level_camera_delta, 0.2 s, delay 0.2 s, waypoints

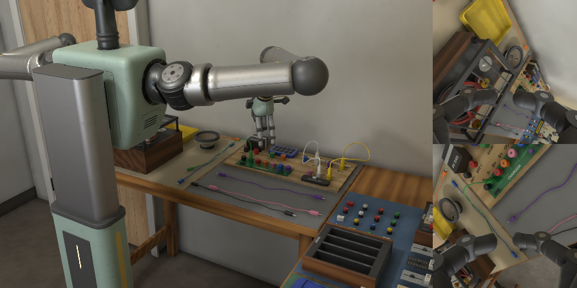R 131 609 1553, -11 88 46, 25 47 -84, 16, tips 0 -18 129, 23 102 129, 0 16 130, -23 102 129. L -384 561 1883, 67 69 25, 69 -71 12, 15, tips 0 18 129, 23 -102 129, 0 -15 130, -23 -103 129. Base. Camera 849, -1 40 92, 100 3 0

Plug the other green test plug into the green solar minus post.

R420550540468487500499t500499500i500500500m500501500r500500500 L500500500500500500499t500500500i500501501m500500500r500499499 B500500500
